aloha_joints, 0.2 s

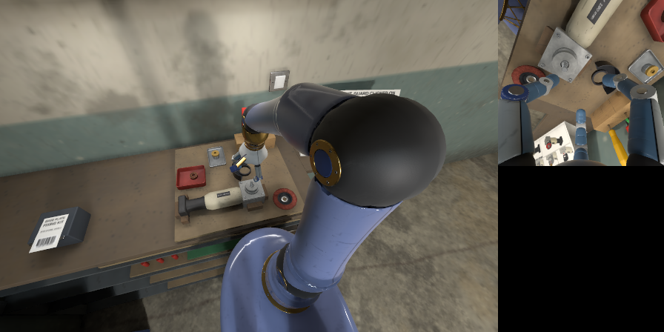R joints -9 0 -5 127 0 44 -2, 413 20 161, 15 0 -99, 98 10 15, 74, tips 0 -45 146, 39 22 147, -39 22 146. Torso joints 579. Base. Head -14 52. Camera 13 132 697, 60 -15 -78, -25 -97 0
[-0.150, 0.000, -0.090, 2.222, -0.007, 0.767, -0.037, 0.52, 0.000, -0.045, 0.146, 0.039, 0.022, 0.147, -0.039, 0.022, 0.146, 0.579, 0.000, 0.000, 0.000, -0.250, 0.901]

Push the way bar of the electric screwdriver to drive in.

[-0.142, 0.043, -0.092, 2.209, -0.003, 0.695, -0.232, 0.57, 0.000, -0.049, 0.146, 0.043, 0.025, 0.147, -0.043, 0.025, 0.146, 0.579, 0.000, 0.000, 0.000, -0.252, 0.900]
